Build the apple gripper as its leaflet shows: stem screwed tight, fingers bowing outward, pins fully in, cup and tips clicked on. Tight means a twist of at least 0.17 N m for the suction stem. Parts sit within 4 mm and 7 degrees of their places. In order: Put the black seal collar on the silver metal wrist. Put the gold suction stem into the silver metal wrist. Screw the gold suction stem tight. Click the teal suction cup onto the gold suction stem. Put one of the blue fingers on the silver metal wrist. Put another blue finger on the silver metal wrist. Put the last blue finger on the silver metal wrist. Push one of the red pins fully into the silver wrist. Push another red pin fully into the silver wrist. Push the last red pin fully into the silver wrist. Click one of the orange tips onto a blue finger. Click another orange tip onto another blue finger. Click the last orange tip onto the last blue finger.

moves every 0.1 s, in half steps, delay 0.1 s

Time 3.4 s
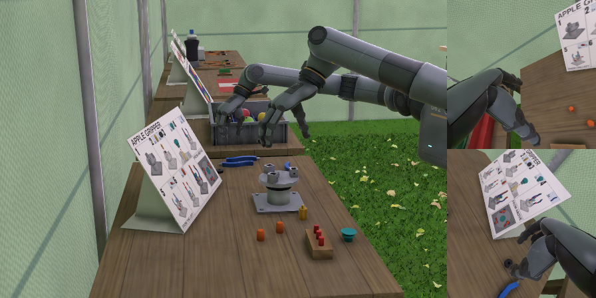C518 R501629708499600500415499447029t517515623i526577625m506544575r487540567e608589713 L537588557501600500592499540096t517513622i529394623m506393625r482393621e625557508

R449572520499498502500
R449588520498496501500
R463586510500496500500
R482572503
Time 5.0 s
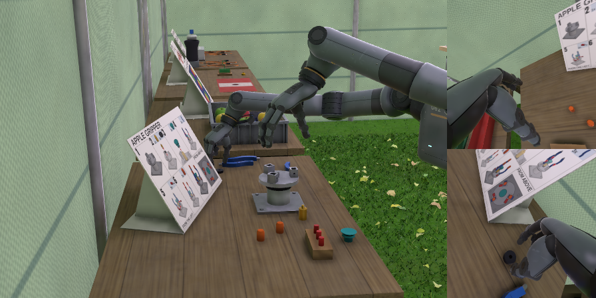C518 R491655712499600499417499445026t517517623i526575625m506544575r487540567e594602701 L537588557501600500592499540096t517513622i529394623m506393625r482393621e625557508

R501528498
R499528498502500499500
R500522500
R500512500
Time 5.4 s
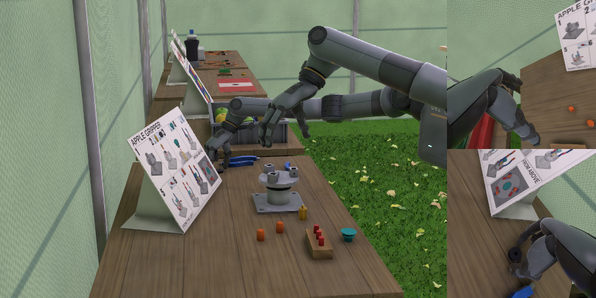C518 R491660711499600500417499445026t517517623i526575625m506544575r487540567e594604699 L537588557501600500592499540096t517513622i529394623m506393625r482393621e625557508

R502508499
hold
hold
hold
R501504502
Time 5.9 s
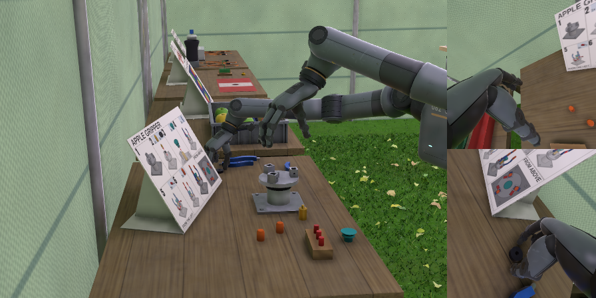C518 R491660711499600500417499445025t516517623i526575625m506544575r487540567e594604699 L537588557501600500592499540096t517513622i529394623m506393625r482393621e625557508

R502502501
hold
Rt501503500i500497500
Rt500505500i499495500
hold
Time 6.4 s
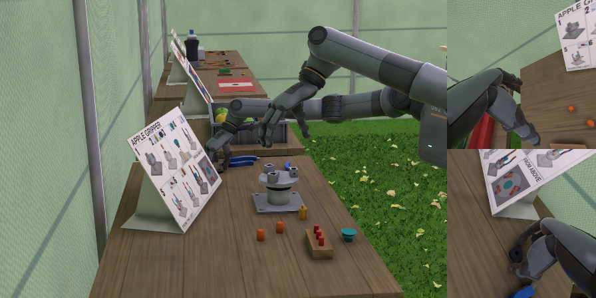C518 R491660711499600500417499445024t517519623i526574625m506544575r487540567e594604700 L537588557501600500592499540096t517513622i529394623m506393625r482393621e625557508

Rt500504500i500495500
Rt500504500i499495500
Rt500504500i499495500
Rt500505500i499495500
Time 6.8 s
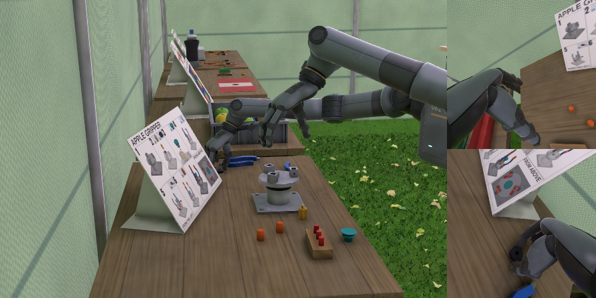C518 R492660711499600500417499445017t517522624i525567625m506544575r487540567e594604700 L537588557501600500592499540096t517513622i529394623m506393625r482393621e625557508

Rt500505500i499495500
Rt500502500i500498500m500500499
Rt501505499i500495498m500500498r500500498
R500502500t501507498i500494497m500500497r500500497
R500496500t501509498i499492498m500500497
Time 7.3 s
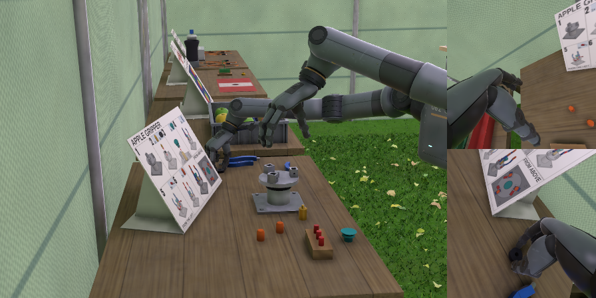C518 R491660711499600500417499445015t516523624i525565625m506544575r487540567e594604700 L537588557501600500592499540096t517513622i529394623m506393625r482393621e625557508

R500488500m500500497r500500497
R500478500m500500497r500500497
R502472499m500500497r500500497
R502470499
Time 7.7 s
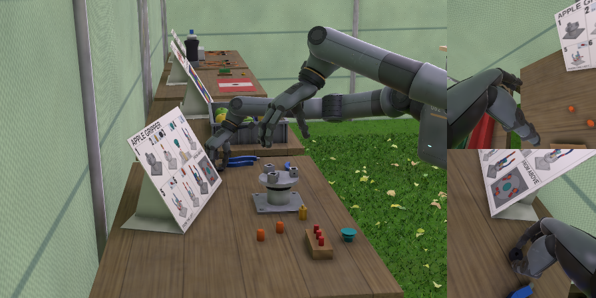C518 R491657711499600500417499445014t516524623i525564625m506544570r487540562e595602701 L537588557501600500592499540096t517513622i529394623m506393625r482393621e625557508

R500472500m500500497r500500497
R498476499
R499484498m500500497r500501498
R500492500
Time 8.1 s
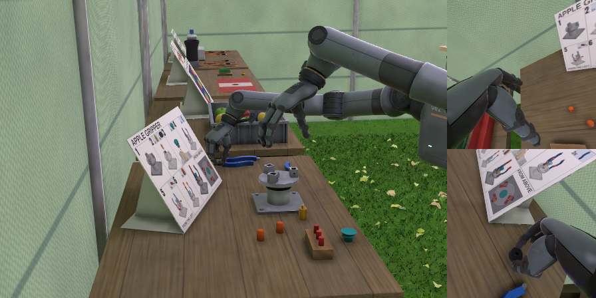C518 R491652711499600500417499445014t516524623i525564625m506544567r487540559e595601702 L537588557501600500592499540096t517513622i529394623m506393625r482393621e625557508

hold
R500498500m500501499r500501499
hold
R502498499
R502490499
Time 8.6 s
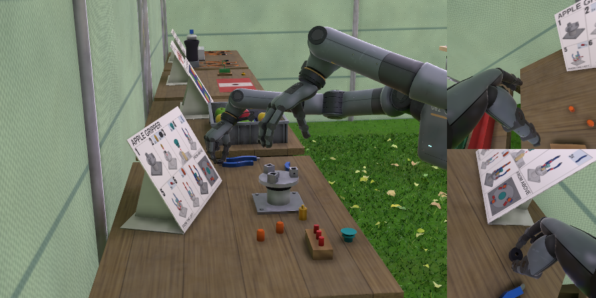C518 R491651711499600500417499445014t516524623i525564625m506545565r487542558e595601702 L537588557501600500592499540096t517513622i529394623m506393625r482393621e625557508

R501476498
R504454491500494500500
R511436480500490500500e513470517
R526424458500482500500
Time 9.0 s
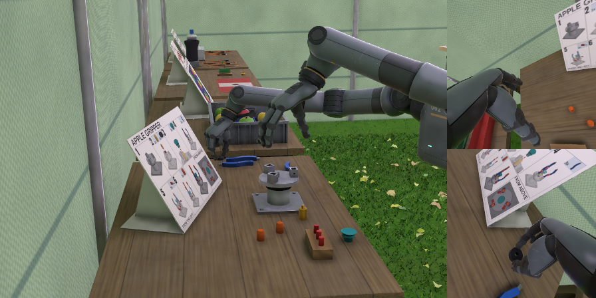C518 R492645710499600500418499443014t516524623i525564625m506545565r487542558e597597704 L537588557501600500592499540096t517513622i529394623m506393625r482393621e625557508

R542424433500476500500
R552432416500472500500
R556444407500470500500
R557454402498470499500
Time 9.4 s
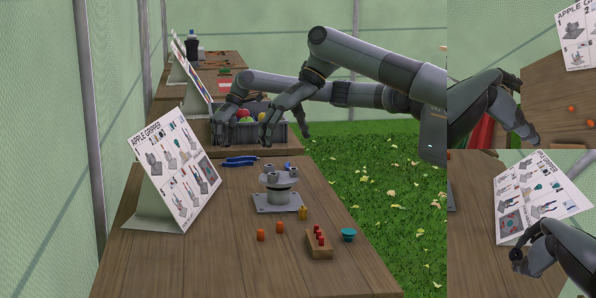C518 R501630695498600500429499429014t516524623i525564625m506545565r487542558e606591711 L537588557501600500592499540096t517513622i529394623m506393625r482393621e625557508

R560460399498470499500
R562464397499470498500e522486513
R562468397499470498500e512490507
R564470396498468499500e505496503
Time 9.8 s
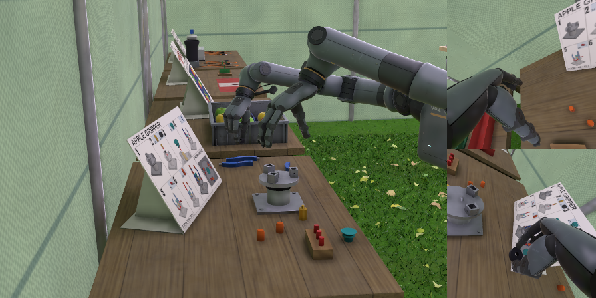C518 R514622674499600500446499416014t516524623i525564625m506545565r487542558e611588714 L537588557501600500592499540096t517513622i529394623m506393625r482393621e625557508

R563476394498468499500e500500500
R561484395499468498500e498500499
R561490395498468499500e491496496
R560502397498468501500e488498495
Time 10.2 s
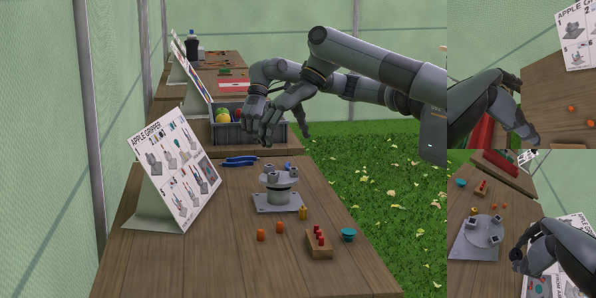C518 R528617651499600500468499405014t516524623i525564625m506545565r487542558e610588714 L537588557501600500592499540096t517513622i529394623m506393625r482393621e625557508

R554518409500470500500
R538534434498476499500
R522548459498484499500
R509546481498490501500
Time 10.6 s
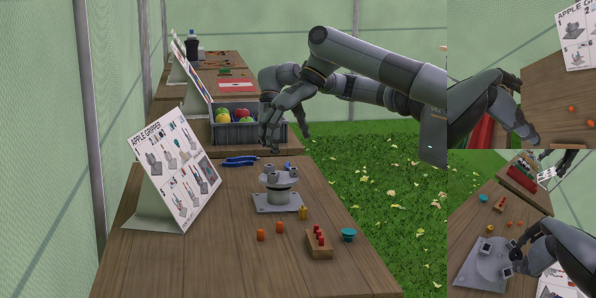C518 R538621636500600499485499401014t516524623i525564625m506545565r487542558e608588713 L537588557501600500592499540096t517513622i529394623m506393625r482393621e625557508

R503534495
R502524499
R500514500
R500508500
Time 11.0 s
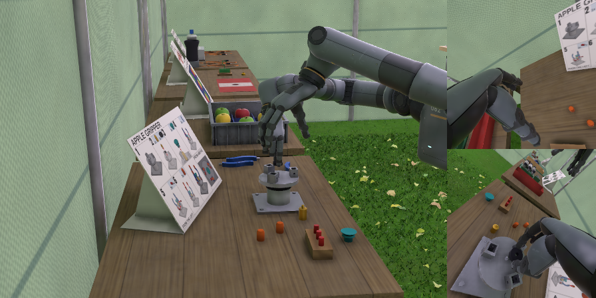C518 R539629633500600499490499401014t516524623i525564625m506545565r487542558e608592712 L537588557501600500592499540096t517513622i529394623m506393625r482393621e625558508

R500506500
hold
hold
hold
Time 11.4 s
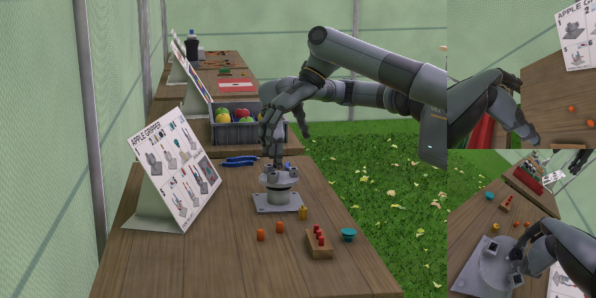C518 R539630633500600498490498401014t516524623i525564625m506545565r487542558e608592712 L537588557501600500592499540096t517513622i529394623m506393625r482393621e625558508

R502504499
R501510498501500498500
R503514497503500497500
R501514498
R502512499
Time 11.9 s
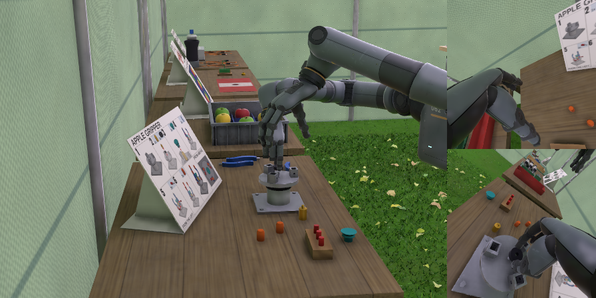C518 R539632633501600500490500401014t516524623i525564625m506545565r487542558e607592712 L537588557501600500592499540096t517513622i529394623m506393625r482393621e625558508

R502508499
R502506499
R500506500
R500508500
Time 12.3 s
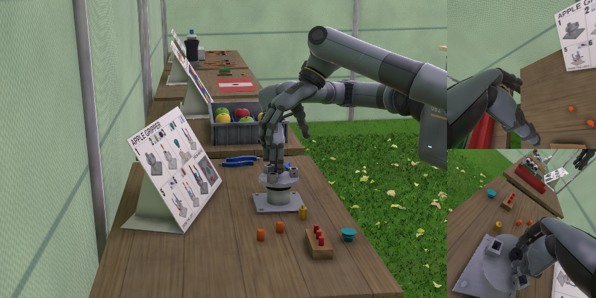C518 R540634633501600500490500401014t516524623i525564625m506545565r487542558e608593712 L537588557501600500592499540096t517513622i529394623m506393625r482393621e625558508

R500508500
hold
hold
hold
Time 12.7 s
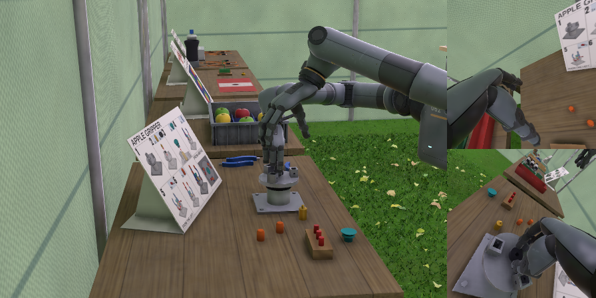C518 R540635633501600500490500401014t516524623i525564625m506545565r487542558e608594712 L537588557501600500592499540096t517513622i529394623m506393625r482393621e625558508

R500502500
R500506500
R500512500
R500514500
R500512500
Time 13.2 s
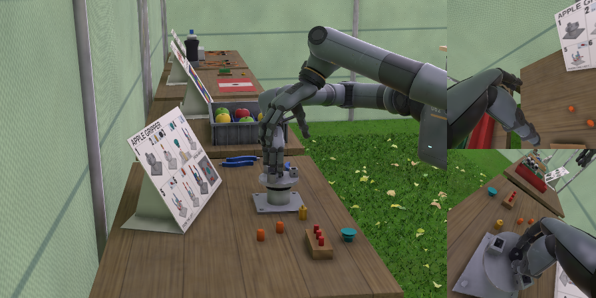C518 R540637633501600500490500401014t516524623i525564625m506545565r487542558e608594712 L537588557501600500592499540096t517513622i529394623m506393625r482393621e625558508

R500508500
hold
R500504500502500499500
hold
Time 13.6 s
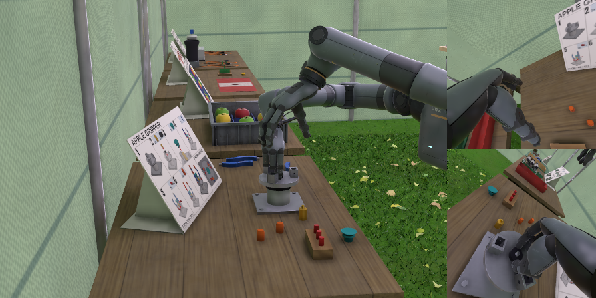C518 R540638632501600500490500401014t516524623i525563625m506545565r487542558e608595712 L537588557501600500592499540096t517513622i529394623m506393625r482393621e625558508

hold
R500502500
Rt502506499i500495498
Rt501502500i500498500
Rt500499500i500501500
R500500500i500502500
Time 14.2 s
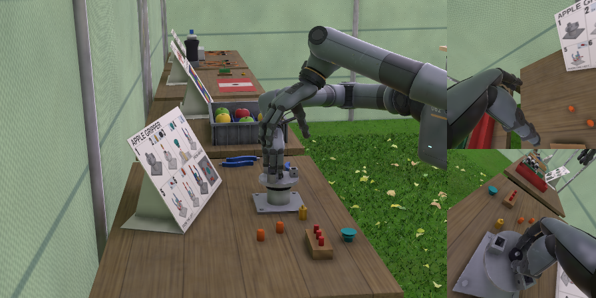C518 R540638633501600500490500401015t517522624i525564625m506545565r487542558e608595712 L537588557501600500592499540096t517513622i529394623m506393625r482393621e625558508

Rt499498500i500503500
hold
Ri500503500
Rt499497500
Ri500503500
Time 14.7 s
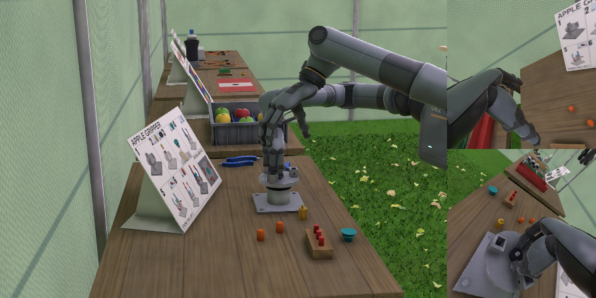C518 R540638633501600500490500401016t516522624i525565625m506545565r487542558e608594712 L537588557501600500592499540096t517513622i529394623m506393625r482393621e625558508

Ri500504501
hold
R498492499t500498500
R498482499i501504500
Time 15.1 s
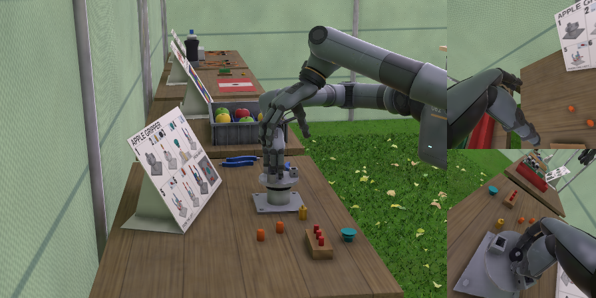C518 R540638633501600500490501401018t516521624i525566625m506545565r487542558e608594712 L537588557501600500592499540096t517513622i529394623m506393625r482393621e625558508

R499466498
R499456498t500502500e496478499
R502460499t500504500i500502500m500499503r500499503
R502472499i500500499m500500506r500499505
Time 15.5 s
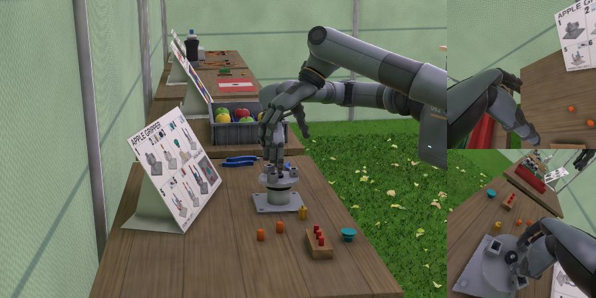C518 R539630632501600501490501401021t516520624i526570625m506545565r487542558e607591712 L537588557501600500592499540096t517513622i529394623m506393625r482393621e625557508

Ri500499500m500500506r500498506
R498496501m500500506r500499505
Rt501501500m500499504r500500504
Rm500499503
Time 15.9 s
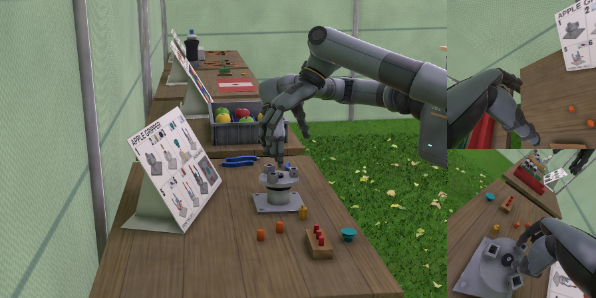C518 R539628633501600501490501401017t516523624i526569625m506544572r487540565e607590712 L537588557501600500592499540096t517513622i529394623m506393625r482393621e625557508

hold
Rt500496501i500506501m500500505
Rt499485502i502518502m500502521
Rt500474501i502526501m500529544
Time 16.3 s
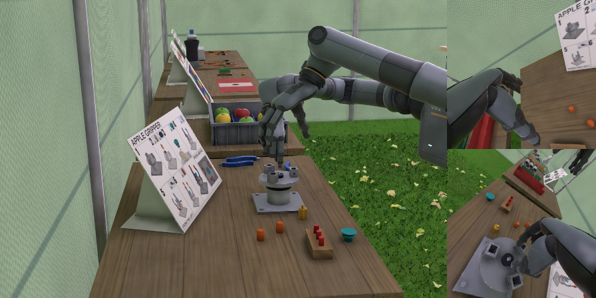C518 R540628633501600501490501401024t517519625i526576626m506543581r487541566e607590712 L537588557501600500592499540096t517513622i529394623m506393625r482393621e625557508

Rt500470498i503530497m500553543
Rt501477496m500554527
Ri501511497m500535508
Rm500519500
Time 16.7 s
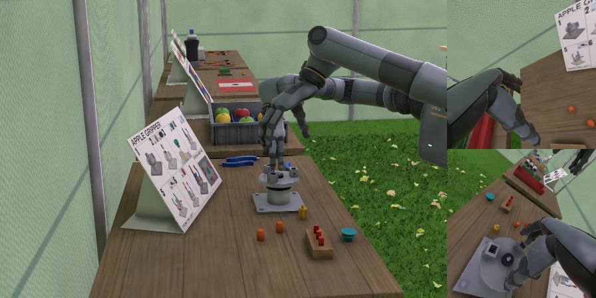C518 R540628633501600501490501401096t517489622i529605624m506598625r487541566e607590712 L537588557501600500592499540096t517513622i529394623m506393625r482393621e625557508

Rm500509499
R501498498t500502501i500497501m500498499
R504490493500498500500t500508502i499492502m500489500
R510480485500494500500t500511502i499489501m500488500
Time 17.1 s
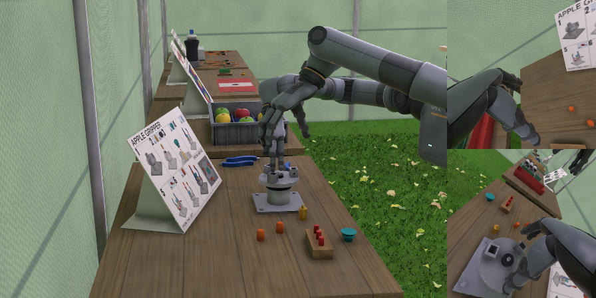C518 R540627632501600501490501400096t517489623i529603624m506601625r487541566e607590712 L537588557501600500592499540096t517513622i529394623m506393625r482393621e625557508

R522468467500484500500t500513501i499488500m500488500
R534466448498474501500i499490499m500488500
R545492426498460501500i499489500m500488500
R553528411498452501500i499488500m500489500
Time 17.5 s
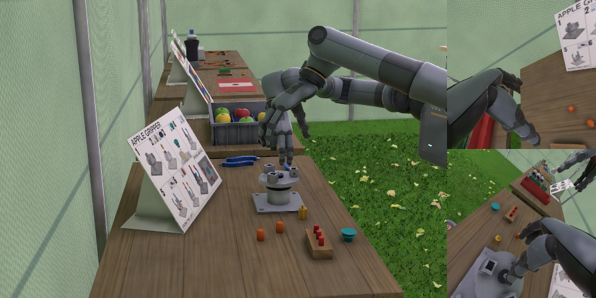C518 R547623621500600500509500400067t517503625i527588624m506585625r487541566e601591708 L537588557501600500592499540096t517513622i529394623m506393625r482393621e625557508

R548562417498454501500t499503498i499494500m500495500
R538582434498462501500t499508499i500495500m500496500
R526586458498474501500t500511500i500497500
R517578477498484501500t500501500i500498500m500498500
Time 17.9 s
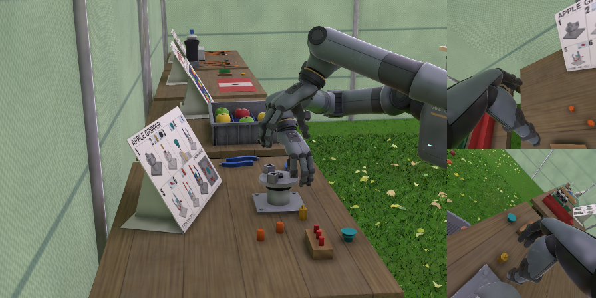C518 R556638607500600500537500407053t517510624i527580625m506579625r487541566e594602700 L537588557501600500592499540096t517513622i529394623m506393625r482393621e625557508

R508558492t500504500i500495500m500496499r500500498
R501536498t500504500i500497500m500498500r500500501
R500518500r500500501
Rt500505500
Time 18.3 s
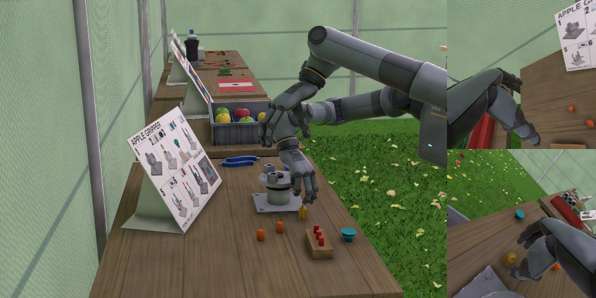C518 R557647605500600499540499408045t517514624i526576625m506576625r487541567e595606699 L537588557501600500592499540096t517513622i529394623m506393625r482393621e625557508

Ri500498500m500498500r500500499
Rt500502500i500499500m500499500r500499500
Ri500501500m500501500
Ri500501500m500501500
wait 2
R500504500r500501500
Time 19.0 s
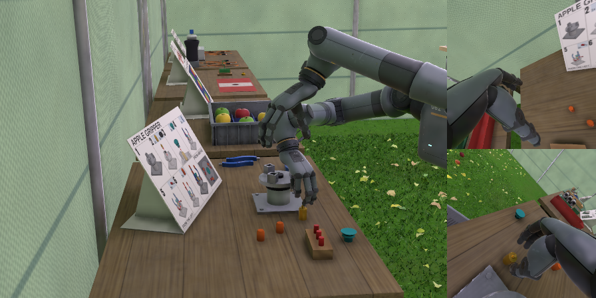C518 R557647605500600499540499408042t517517624i526576625m506576625r487540567e595606699 L537588557501600500592499540096t517513622i529394623m506393625r482393621e625557508

R499510498
R499520498502498499500
R499528498
R499532498
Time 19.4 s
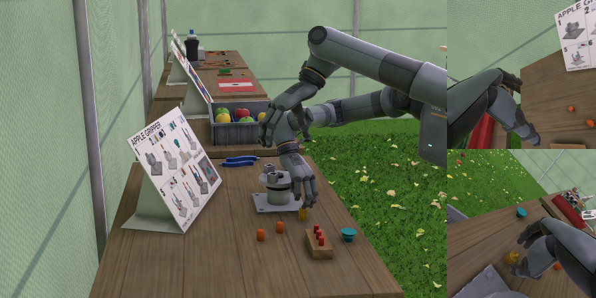C518 R556651605500600500541500409042t517517624i526576625m506576625r487541567e595608698 L537588557501600500592499540096t517513622i529394623m506393625r482393621e625557508

R500530500
R501524502
R502514499
R502506499
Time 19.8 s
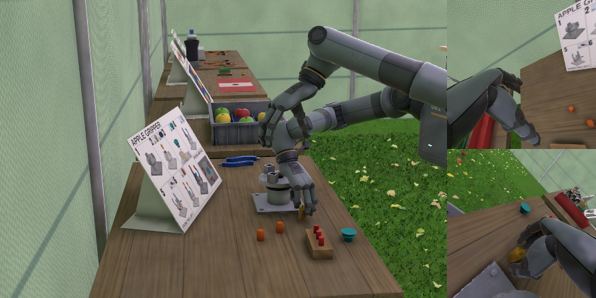C518 R556656605500600500541500409042t517517624i526576625m506576625r487541567e595610698 L537588557501600500592499540096t517513622i529394623m506393625r482393621e625557508

Rt500503500i500497500m500497500
R500500500t500505500i500495500m500495500
Rt500505500m500495500
Rt500505500i500495500m500495500
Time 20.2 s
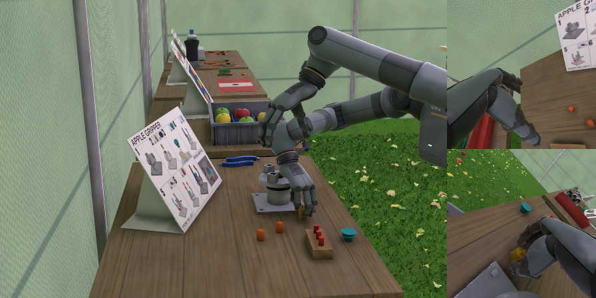C518 R557656605500600500541500409034t517521624i526572625m506572625r487541567e595610698 L537588557501600500592499540096t517513622i529394623m506393625r482393621e625557508

Rt500504500i500495500m500495500
Rt500504500i500495500m500495500
Rt500505500i500495500m500495500
Rt500505500i500495500m500495500
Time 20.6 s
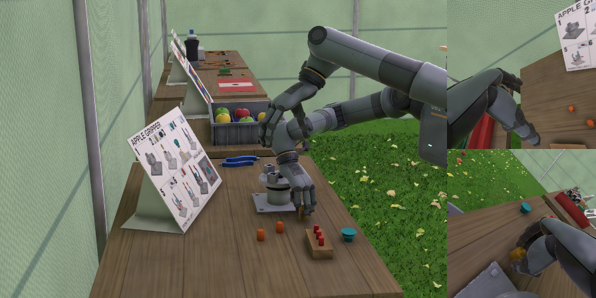C518 R557656605500600500541500409024t517526624i525566625m506566625r487541567e595610698 L537588557501600500592499540096t517513622i529394623m506393625r482393621e625557508

Rt500505500i500495500m500495500
Rt500505500i500499500m500495500
Rt500500499m500495500
Rt500506499i500496499m500498499
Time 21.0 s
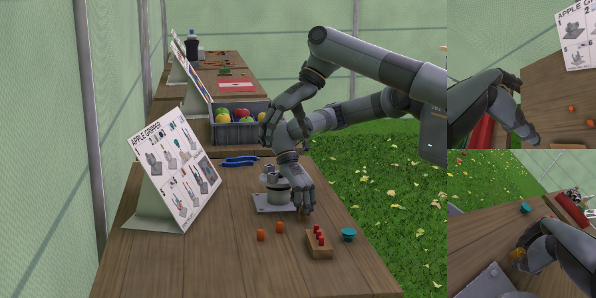C518 R557656605500600500541500409018t517528624i525565625m506561625r487541567e595610698 L537588557501600500592499540096t517513622i529394623m506393625r482393621e625557508

Rt501515496i499490498m500494497r500500497
Rt502521494i499489497m500493496
Rm500492496r500500497
R500496500i499489496m500491496r500500497
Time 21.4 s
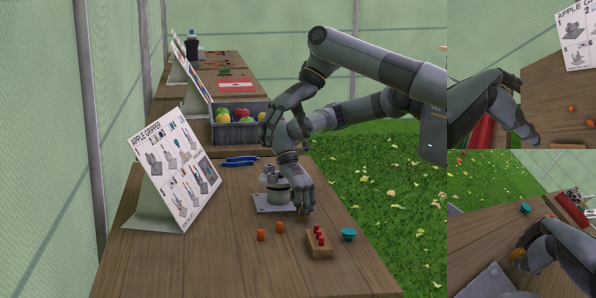C518 R557656605500600500541500409015t516530624i525563625m506561624r487541564e595610698 L537588557501600500592499540096t517513622i529394623m506393625r482393621e625557508

R500490500t502520494r500500497
R500480500r500500497
R502472499
R502468499t503520494r500500497
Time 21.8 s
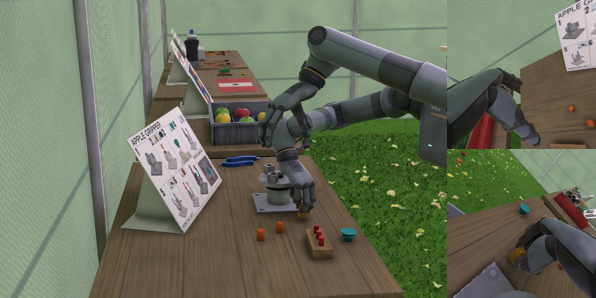C518 R557653605500600499541500409015t516530624i525563625m506560624r487541561e595609698 L537588557501600500592499540096t517513622i529394623m506393625r482393621e625557508

R500468500t503522492i499488496m500491496
R500476500t504525491i499487495m500489495r500501497
R500486500t504527490i499485495m500488495
hold
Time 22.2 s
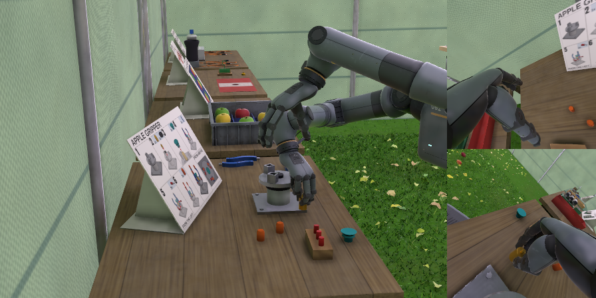C518 R557648605500600500541500409015t516530624i525563625m506560624r487541557e594607699 L537588557501600500592499540096t517513622i529394623m506393625r482393621e625557508

Rr500501499
R502498499
hold
R500496500
R500488500
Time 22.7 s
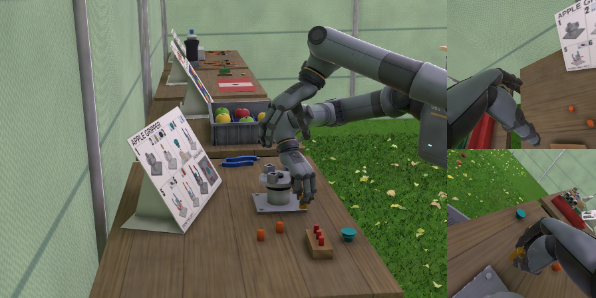C518 R557647605500600500541500409015t516530624i525563625m506560625r486542556e594607699 L537588557501600500592499540096t517513622i529394623m506393625r482393621e625557508

R498474501500498500500
R483454498500488500500
R462436498500476500500
R435422499499464498500
